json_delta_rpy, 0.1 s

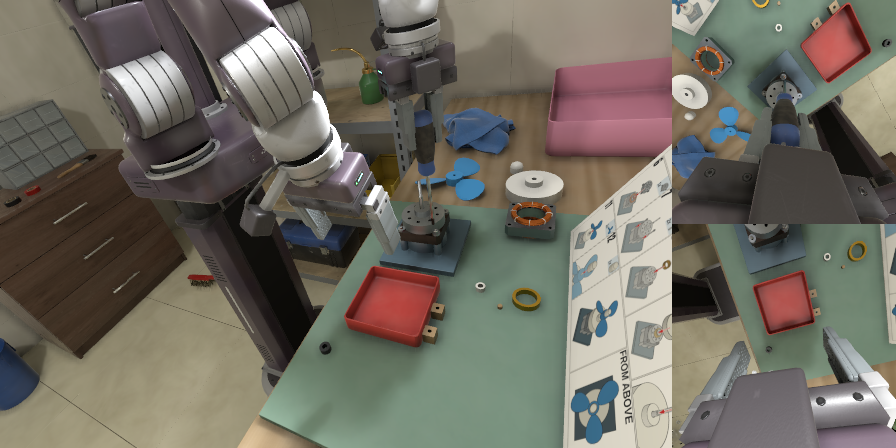R 379 -233 214, 3 26 -97, 99 -11 1, 94. L 421 -48 259, -1 0 -100, -79 -61 1, 30. Base. Camera 584 -545 497, -49 66 -57, 87 43 -24

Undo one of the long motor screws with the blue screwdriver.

{"left": {"position": {"x": 1.5, "y": 1.6, "z": -0.4}, "rotation": {"roll": 0.0, "pitch": 0.1, "yaw": -12.5}, "grip": 0.00}}
